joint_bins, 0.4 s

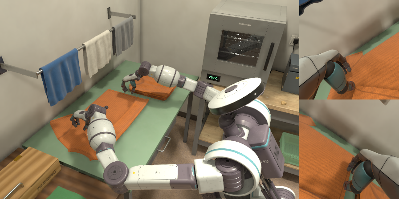R joints 102 47 -49 71 -122 66 -167, 973 -434 860, 6 0 -100, 100 4 6, 37, tips 21 29 153, 30 86 155, 6 86 155. L joints 111 24 -70 73 35 -63 52, 1030 67 857, 24 0 -97, -97 1 -24, 37, tips 22 -30 153, 30 -86 154, 6 -87 154. Torso joints 286. Base. Camera 83 980 1938, 37 -73 -57, -89 -46 1

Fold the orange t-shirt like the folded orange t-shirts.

128 129 128 131 128 128 129 79 128 128 128 128 128 128 128 128 128 128 129 128 131 127 126 129 78 128 128 128 128 128 128 128 128 128 128 189 128 127
